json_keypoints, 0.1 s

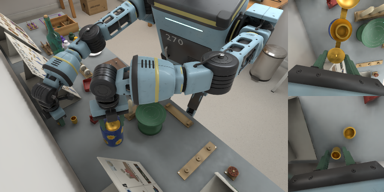R 660 -308 26, -2 -9 -100, 9 99 -9, 40. L 599 7 218, 0 0 -100, -81 58 0, 54. Base. Camera 831 309 776, -54 -40 -74, -61 79 2
{"right": {"points": [662.1, -298.0, 145.7, 657.1, -338.2, 28.8, 662.6, -278.5, 23.5]}, "left": {"points": [598.9, 7.3, 338.4, 568.9, 28.7, 218.4, 628.8, -14.2, 218.3]}, "base": [0.0, 0.0, 0.000]}

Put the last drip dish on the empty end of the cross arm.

{"right": {"points": [662.4, -298.1, 145.5, 658.9, -320.9, 27.1, 661.2, -296.1, 24.9]}, "left": {"points": [599.7, 6.5, 336.5, 554.4, 39.0, 216.9, 643.5, -24.8, 216.0]}, "base": [0.0, -0.1, 0.000]}
